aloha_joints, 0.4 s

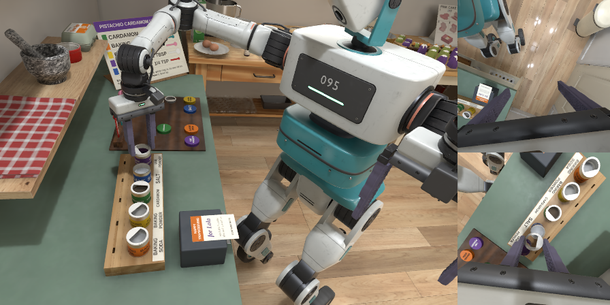R joints 107 58 -112 99 -82 82 -51, 468 -322 146, -1 0 -100, 100 0 -1, 49. L joints 117 66 -84 116 -65 112 -125, 349 301 331, 0 0 -100, 0 100 0, 128. Torso joints 292. Base. Camera 757 314 684, -56 -56 -62, -76 64 11
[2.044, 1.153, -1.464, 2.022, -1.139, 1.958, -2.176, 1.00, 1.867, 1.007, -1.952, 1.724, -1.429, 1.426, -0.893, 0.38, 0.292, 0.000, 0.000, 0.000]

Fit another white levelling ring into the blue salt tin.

[2.043, 1.155, -1.464, 2.022, -1.139, 1.957, -2.177, 1.00, 1.795, 0.955, -1.958, 1.686, -1.462, 1.352, -0.876, 0.30, 0.292, 0.000, 0.000, 0.000]
